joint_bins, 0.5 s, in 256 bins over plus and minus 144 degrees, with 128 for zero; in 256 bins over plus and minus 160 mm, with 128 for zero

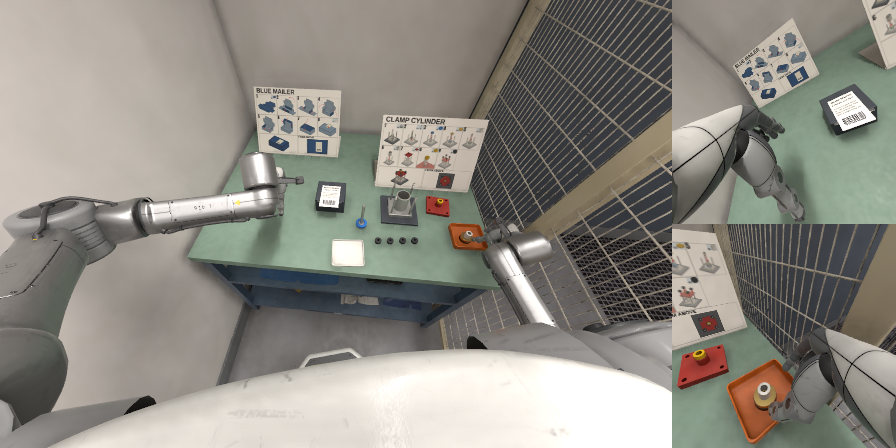R joints -15 34 7 104 8 -54 85, 474 -597 80, 46 21 -87, 38 -93 -3, 34, tips 13 16 134, 16 85 135, 7 47 80, -11 43 71. L joints 59 42 -77 111 29 -79 88, 643 81 209, 0 0 -100, -100 0 0, 104, tips 9 10 133, 25 -112 135, 6 -113 135, -11 -113 131. Torso joints 867. Base. Camera 126 -13 755, 57 -9 -81, -16 -99 0

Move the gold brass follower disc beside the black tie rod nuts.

131 125 126 122 125 131 128 83 128 128 128 128 128 128 128 128 128 128 128 128 128 128 128 128 128 128 128 255 128 128 128 128 128 128 128 128 128 128 128 128 128 128 128 128
